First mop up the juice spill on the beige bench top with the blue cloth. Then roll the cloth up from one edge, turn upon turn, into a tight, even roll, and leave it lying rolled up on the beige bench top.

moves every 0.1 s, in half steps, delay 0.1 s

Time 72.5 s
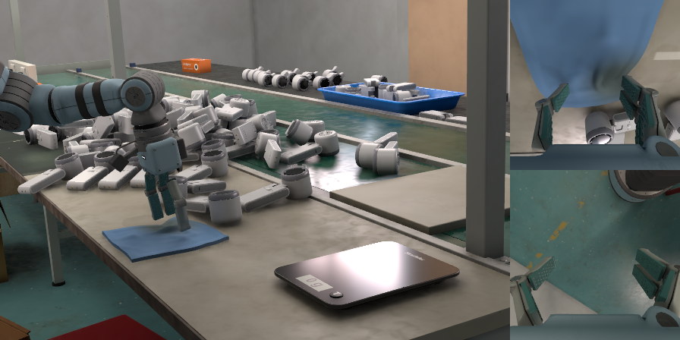C513 R415576376500600500530500595120e362538399 L458591575510599507455499589072e393535586

L457488529489500517475
L475492516494500510500
hold
hold
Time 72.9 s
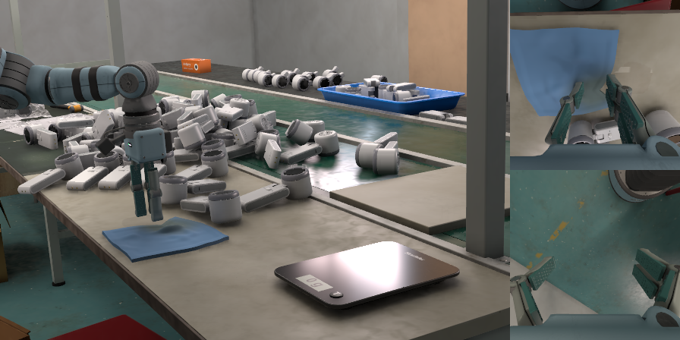C513 R414576376500600500530500595120e362538399 L451589580501600500455500589038e391530592

L500500500
L499502502502500501500
L505506512507500504500
L511508522514500508500
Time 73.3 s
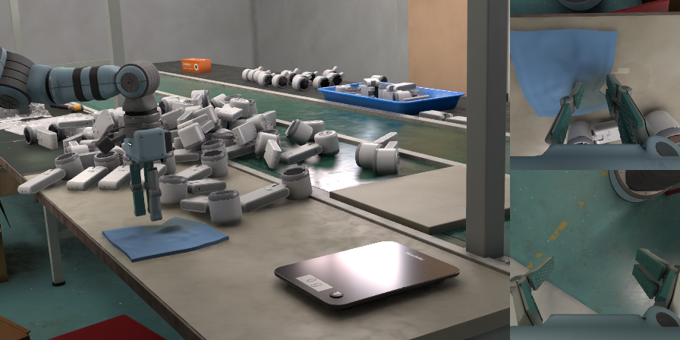C513 R414576376500600500530500595120e362538399 L451590580500600501455499589038e392531591

L512510527519500511500
L511512526522500510500
L507518516518500508500
L503520504515500506500
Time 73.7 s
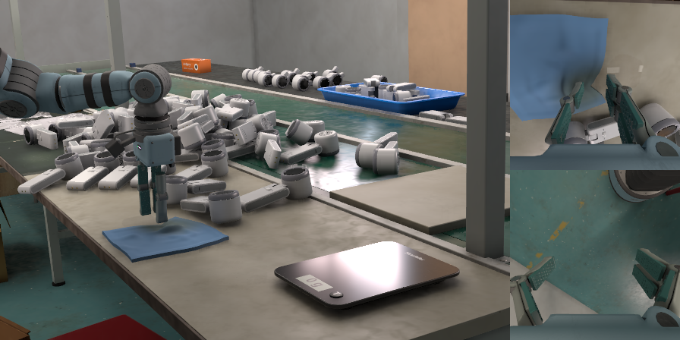C513 R415576376500600500530500595120e362538399 L453593586492599514456484588038e398535583

L500514500510500503500
L498504503
L492504514
L487504523
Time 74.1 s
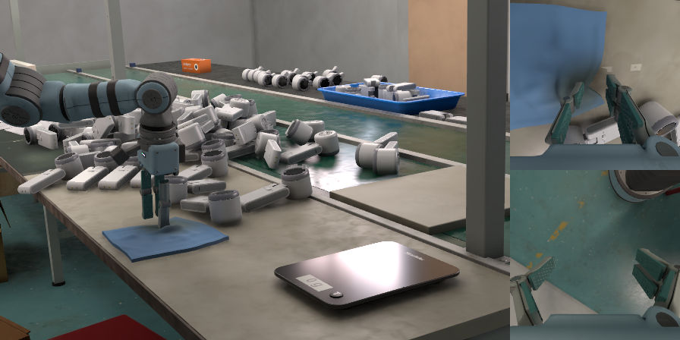C513 R414576376500600500530500595120e362538399 L453594586491598518456480587038e398536581

L484504528
L485502531
L489494524497498498500
L492486510491498495500
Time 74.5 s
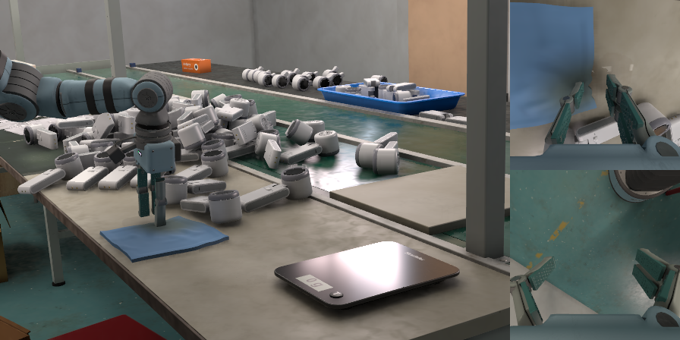C513 R414576376500600500530500595120e362538399 L450593591492598517455481587038e395533587

L497482485484500491500
L498482462478502490500
L501486453478500490500
L503492458483500493500
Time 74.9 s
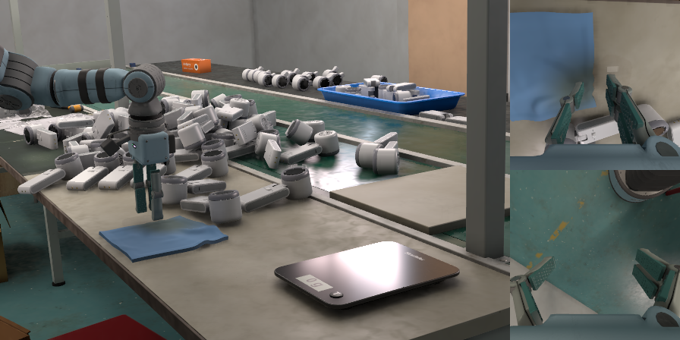C513 R414576376500600500530500595120e362538399 L450590586499600505455495589038e392529593

L503498474490500497500
hold
L501500498
hold
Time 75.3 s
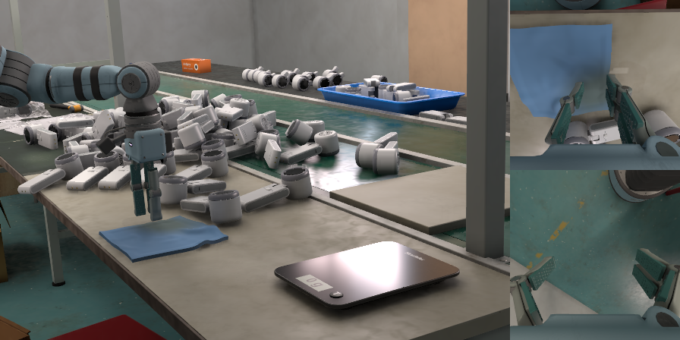C513 R415576376500600500530500595120e362538399 L451590582500600501455499589038e391529593

L498502499
L492512502
L487522507
L490526506
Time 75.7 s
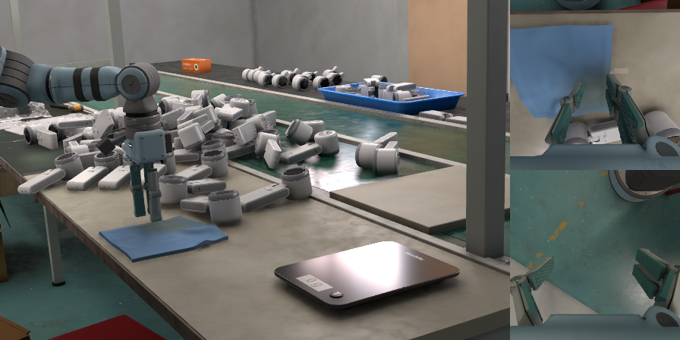C513 R414576376500600500530500595120e362538399 L449592583500600501455499589038e390530593

L495524502
L498516499
hold
L500504500500500500490
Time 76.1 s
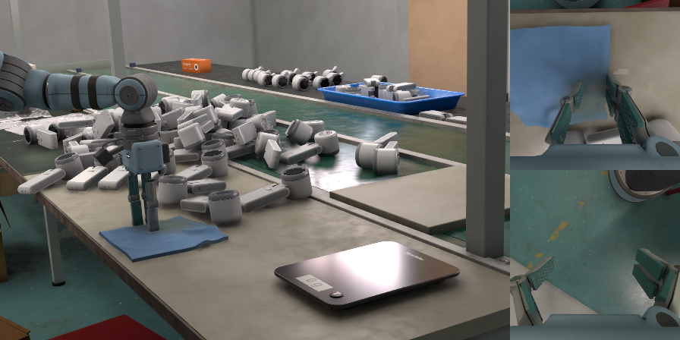C513 R414576376500600500530500595120e362538399 L449595583500600501455500589038e390531592

L501504498
hold
hold
hold
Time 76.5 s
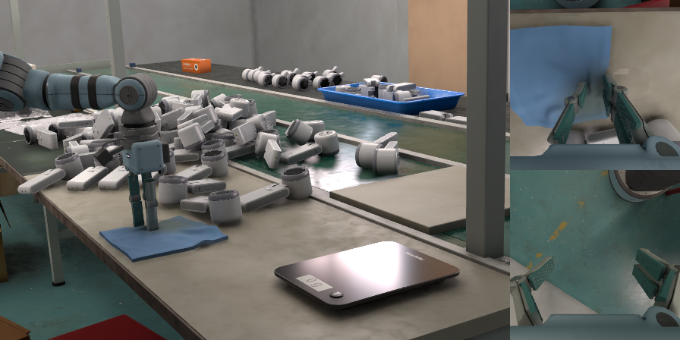C513 R414576376500600500530500595120e362538399 L449595583500600501455500589028e390531592

L500506500500500500490
hold
hold
L500504500
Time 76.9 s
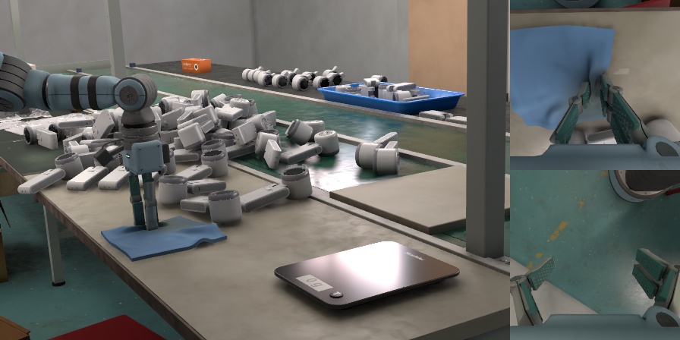C513 R414576376500600500530500595120e362538399 L449595583501600500455500589018e390531592

L500504500500500500491
L501506498
hold
L500504500500500500497
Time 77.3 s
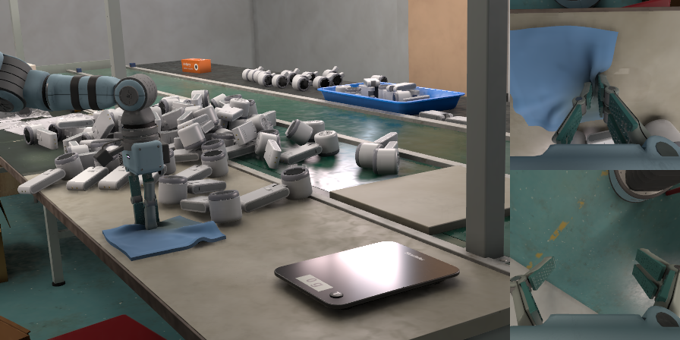C513 R414576376500600500530500595120e362538399 L449595583501600501455500589010e390532592

hold
hold
hold
hold
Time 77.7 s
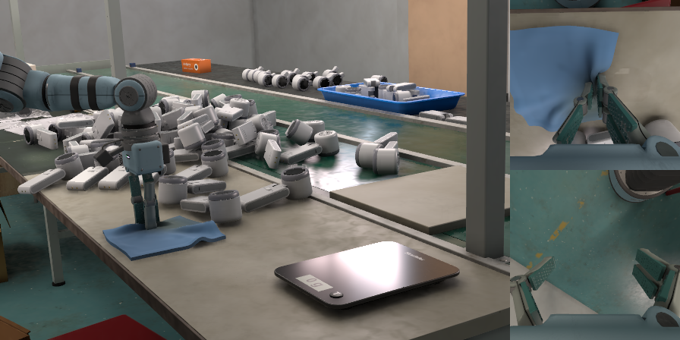C513 R414576376500600500530500595120e362538399 L449595583501600500455500589007e390532592

L499506502
hold
hold
hold
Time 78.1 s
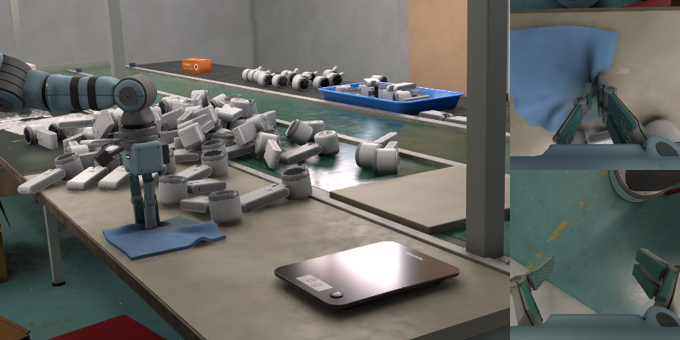C513 R414576376500600500530500595120e362538399 L449595583501600500455500589007e390532592

hold
hold
hold
hold
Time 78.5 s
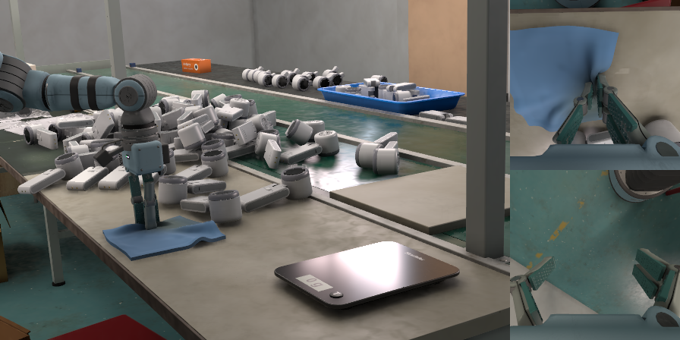C513 R414576376500600500530500595120e362538399 L449595583501600500455500589007e390532592

hold
hold
hold
hold
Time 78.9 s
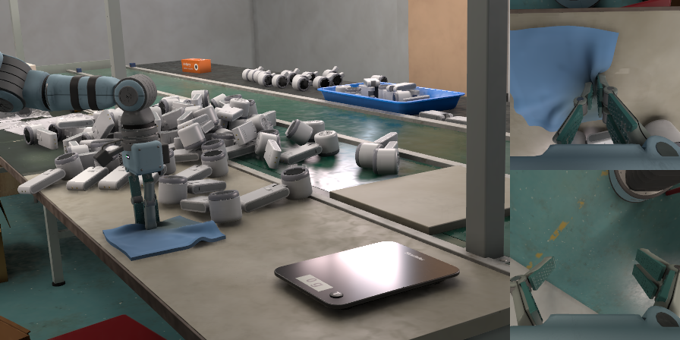C513 R414576376500600500530500595120e362538399 L449595583501600500455500589007e390532592

hold
hold
hold
hold
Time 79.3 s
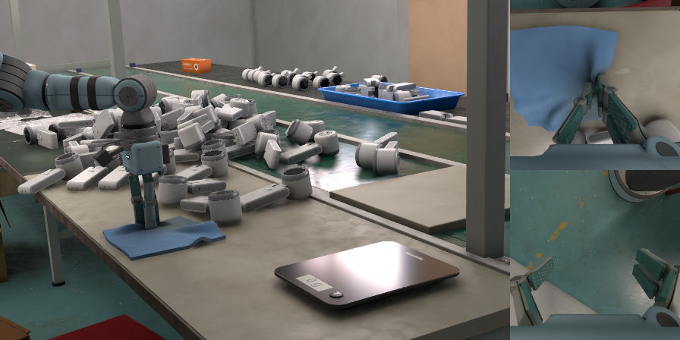C513 R414576376500600500530500595120e362538399 L449595583501600500455500589007e390532592

hold
hold
hold
hold
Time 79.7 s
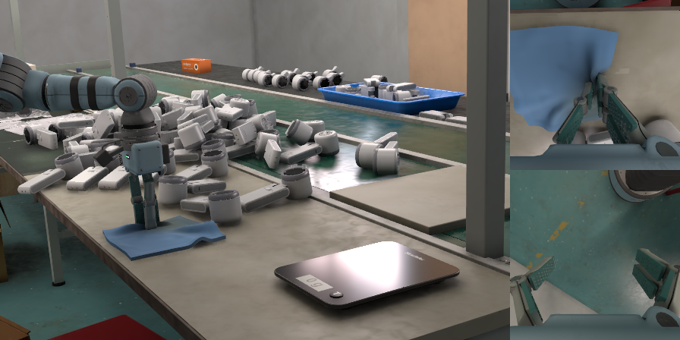C513 R414576376500600500530500595120e362538399 L449595583501600500455500589007e390532592

hold
hold
hold
hold
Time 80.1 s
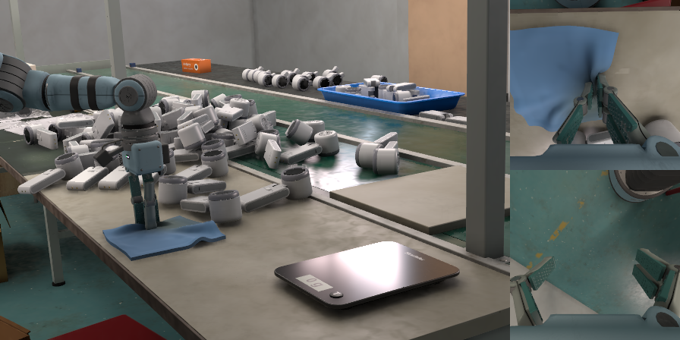C513 R414576376500600500530500595120e362538399 L449595583501600500455500589007e390532592

hold
hold
hold
hold
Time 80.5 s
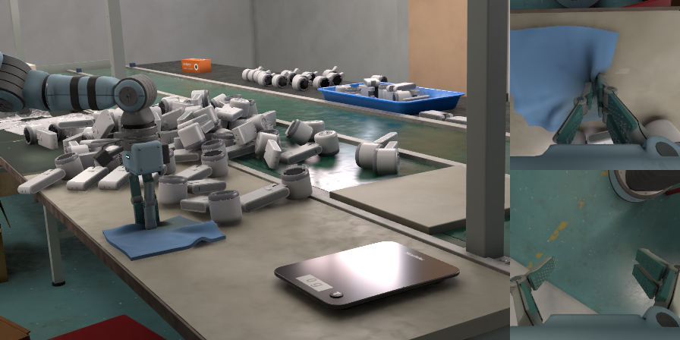C513 R414576376500600500530500595120e362538399 L449595583501600500455500589007e390532592

hold
hold
hold
hold
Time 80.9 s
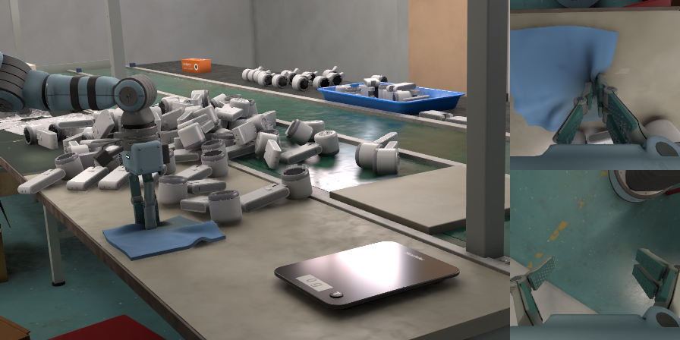C513 R414576376500600500530500595120e362538399 L449595583501600500455500589007e390532592

hold
hold
hold
hold
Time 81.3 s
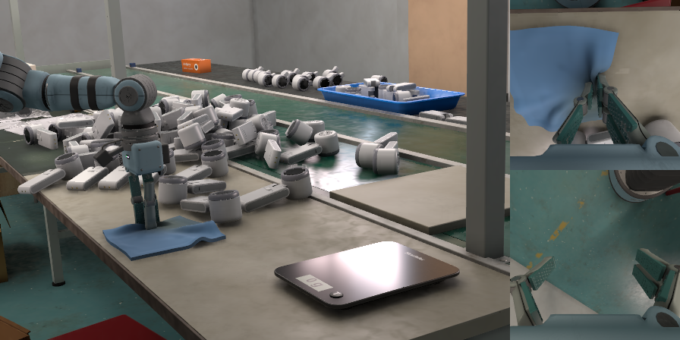C513 R414576376500600500530500595120e362538399 L449595583501600500455500589007e390532592

hold
hold
hold
hold
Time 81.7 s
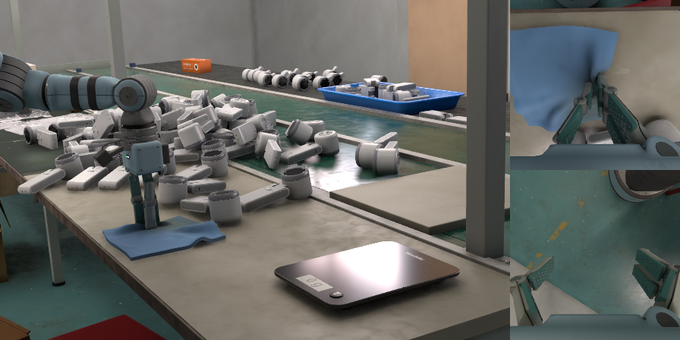C513 R414576376500600500530500595120e362538399 L449595583501600500455500589007e390532592

hold
hold
hold
hold
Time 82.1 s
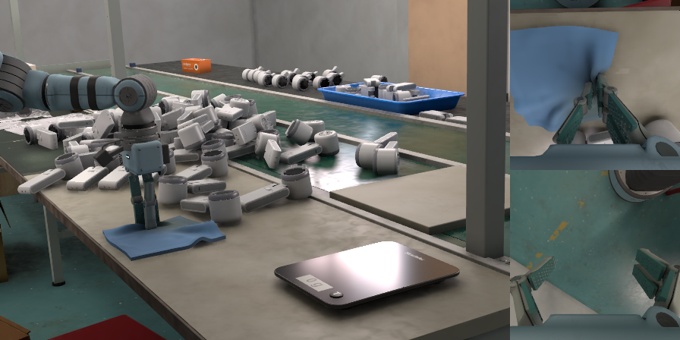C513 R414576376500600500530500595120e362538399 L449595583501600500455500589007e390532592

hold
hold
hold
hold
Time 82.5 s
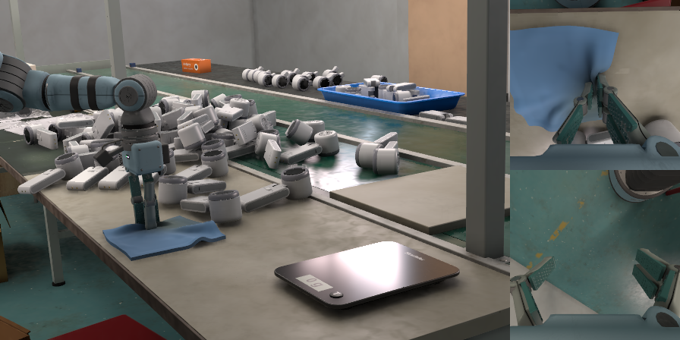C513 R414576376500600500530500595120e362538399 L449595583501600500455500589007e390532592

hold
hold
L499504502
L500490500496500500500
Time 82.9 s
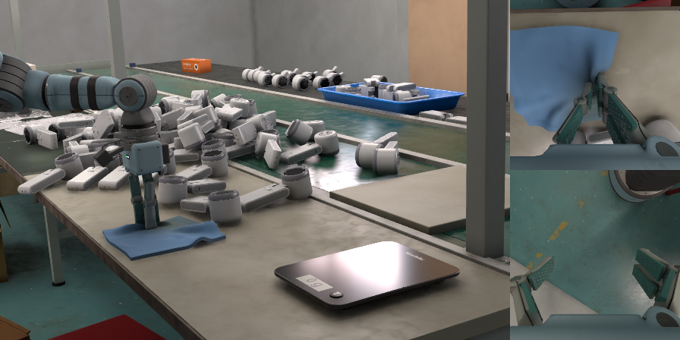C513 R414576376500600500530500595120e362538399 L449595583501600500455500589007e390531592

L503466495487500495500
L508444486480500491500
L513432473478500490500
L518440460478500490500
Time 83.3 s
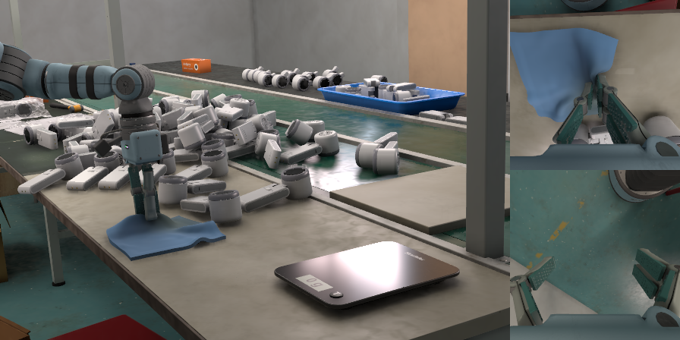C513 R415576376500600500530500595120e362538399 L451586580506599490455512589006e389522599

L526458446478500490500
L532472438480500491500
L533478436480500491500
L535484428482500492500
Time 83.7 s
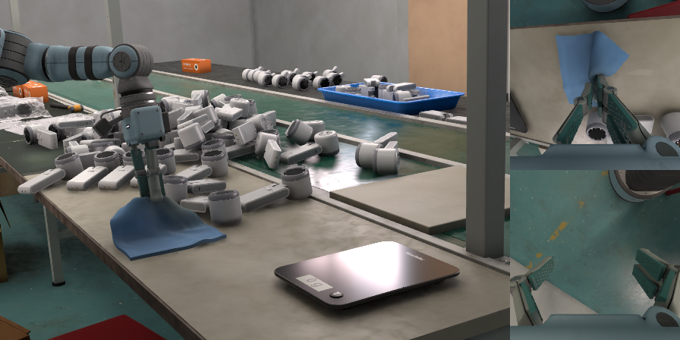C513 R414576376500600500530500595120e362538399 L456579570512597478456525586006e391523598

L542494416486500492500
L547500407490500494500
L549502404491500495500
L546504409
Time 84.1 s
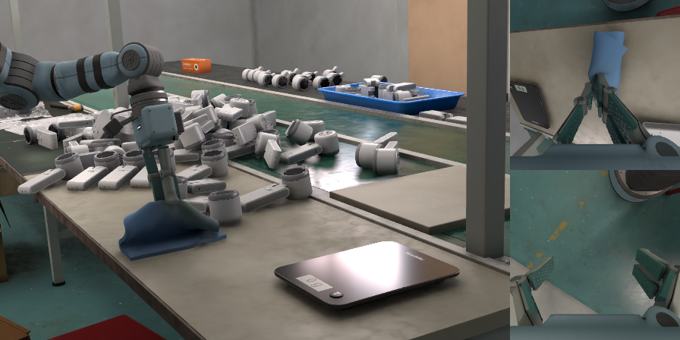C513 R414576376500600500530500595120e362538399 L464578553516594469457535584006e399535582

L543510414501500498500
L539514421506498501500
L537516425508498502500
L536526426513498505500
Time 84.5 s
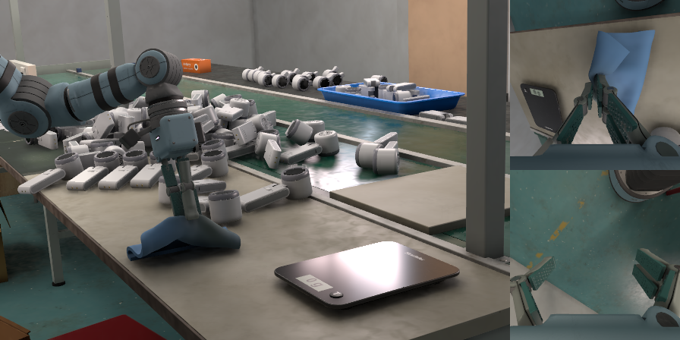C513 R415576376500600500530500595120e362538399 L475581533515595471457533584006e409540561

L537544425522500510500
L531554435530500512500
L522558453533500514500
L508544482531500510518
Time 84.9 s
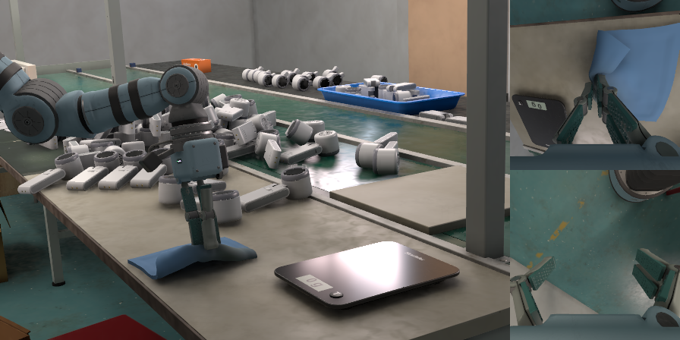C513 R415576376500600500530500595120e362538399 L481590521506599485455516588006e419534538

L495522509521500507500
L487504527512500502531
L481494538
L478492543499498497516
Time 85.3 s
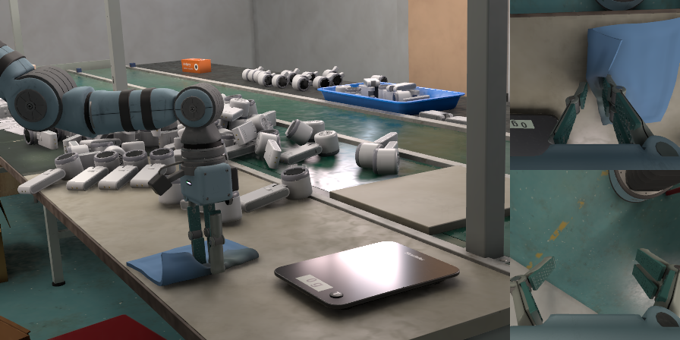C513 R414576376500600500530500595120e362538399 L479593524501600498455503589039e419534536

L479494546497498498500
L476498548496500500514
L473500553
L471502557500500500508
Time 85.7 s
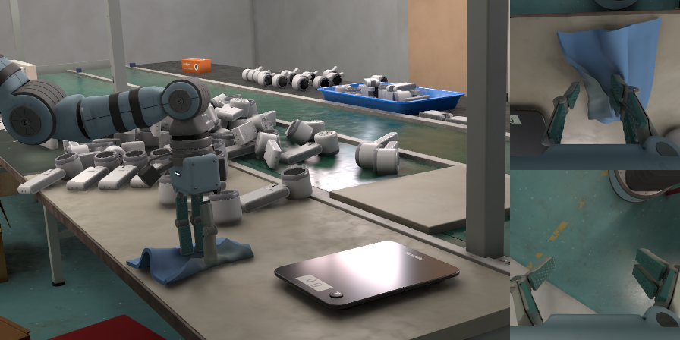C513 R415576376500600500530500595120e362538399 L475592532503600495455505589061e413540546

L472502558
L476490551494500499494
L485468535485500494500
L491462520483500493500
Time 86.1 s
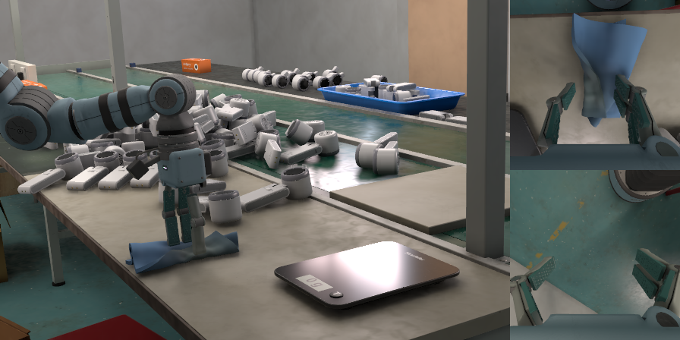C513 R415576376500600500530500595120e362538399 L470589543506599491455511589060e408542558

L495476509489500496500
hold
hold
hold
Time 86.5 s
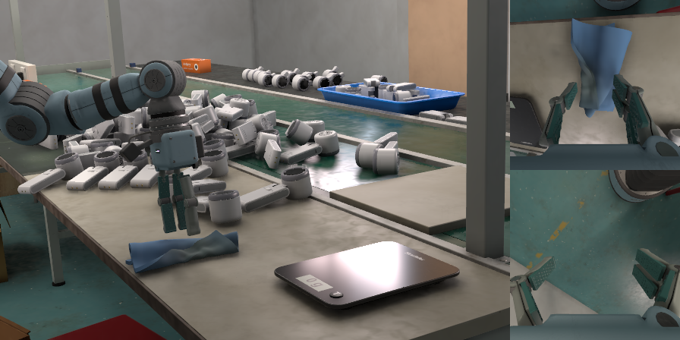C513 R414576376500600500530500595120e362538399 L469586544508599486455516588060e407541563

hold
hold
L504504493509500505493
L509510484520500509486
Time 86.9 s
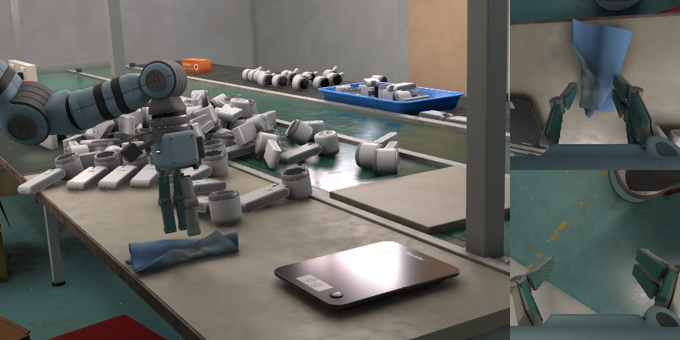C513 R414576376500600500530500595120e362538399 L469587543506599488455514588059e408541561

L510512478525500512500
L510514478524500511500
L506526485518500508500
L501536494513500505493
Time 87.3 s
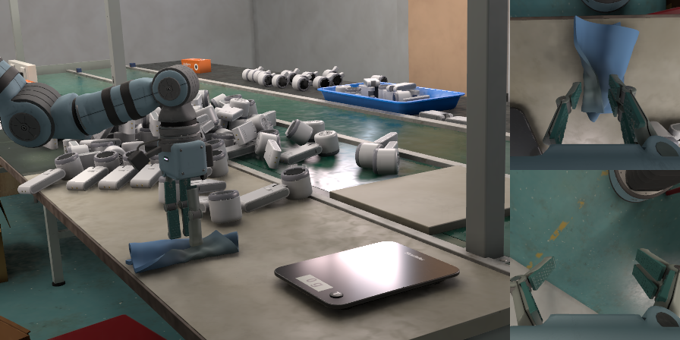C513 R415576376500600500530500595120e362538399 L471590539499600502455498589046e413540548

L499526502508500502500
L498510503503500499488
L496504507
L496506507500500500490
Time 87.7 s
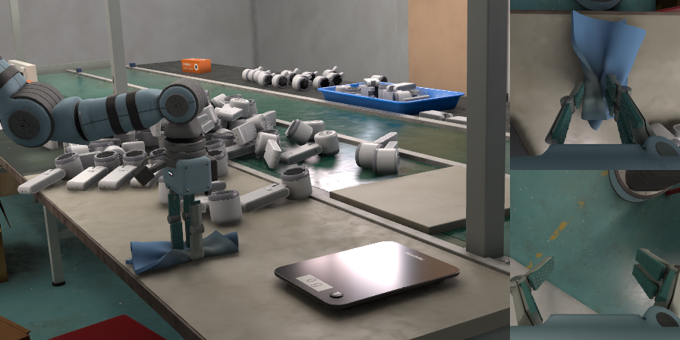C513 R414576376500600500530500595120e362538399 L471594540497600506455493589027e413540546

L498506508498500499490
L496506507497500498490
L496506507496500500491
L498508503494500499494
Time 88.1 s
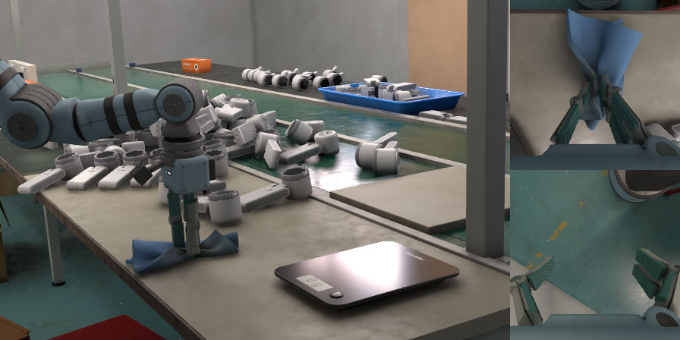C513 R414576376500600500530500595120e362538399 L470594541498600505455495589008e412540548

L499504502493500496500
L500500500493500496500
L503496495
L507490488496500500500
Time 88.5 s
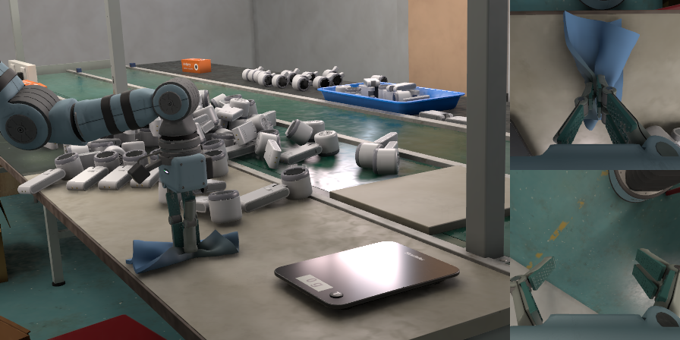C513 R414576376500600500530500595120e362538399 L470593541500600501455499589004e411541550

L518484471492500498500
L527482456490500494500
L536486444490500494500
L540496440491500495500
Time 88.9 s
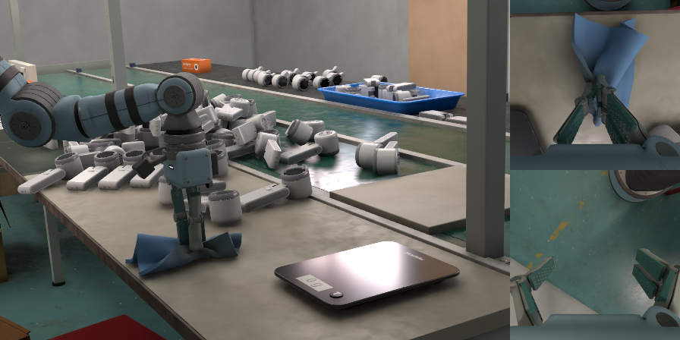C513 R414576376500600500530500595120e362538399 L476590533503600495455506589004e415538546

L539504442495500497500
L535510446
L528516458501500498500
L519520469503500499500
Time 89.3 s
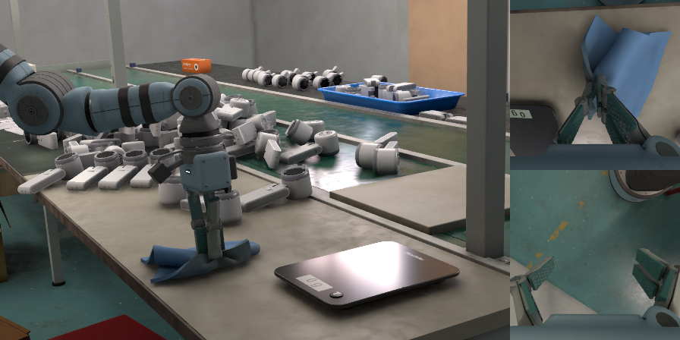C513 R415576376500600500530500595120e362538399 L483593522503600493455507589004e422531536

L510514483
L504506493
hold
hold
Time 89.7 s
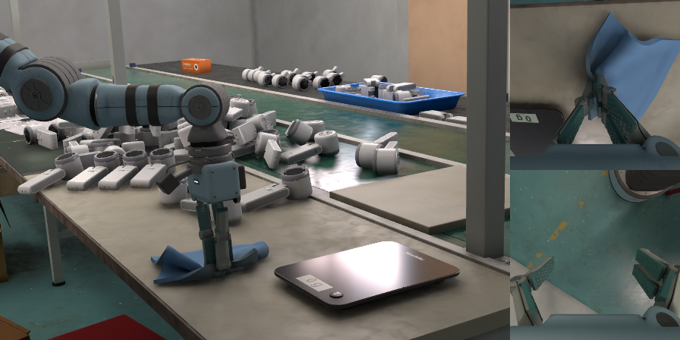C513 R414576376500600500530500595120e362538399 L484594520503600494455507589004e424528534

hold
hold
hold
L498508503500500500505
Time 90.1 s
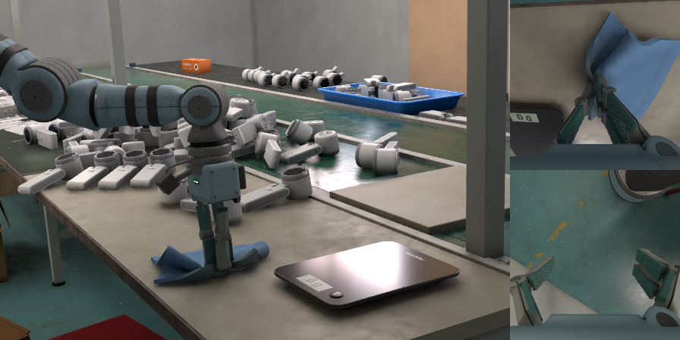C513 R414576376500600500530500595120e362538399 L484594520504600494455507589004e424528534

L496512507500500500518
L493510512
L490508517503500502523
L488506521
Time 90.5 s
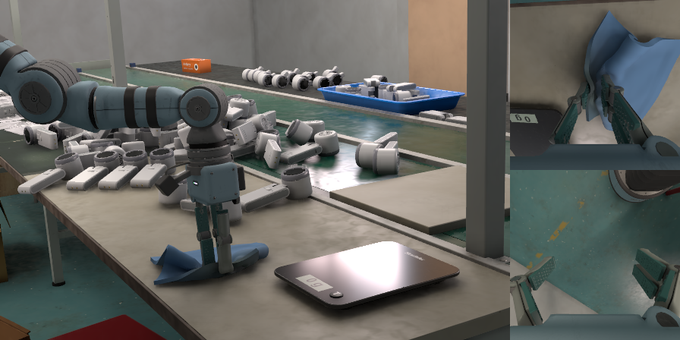C513 R414576376500600500531500595120e362538399 L483594521504600495455507589024e422530535

L487504523501500503514
L488502521
L492502518
hold
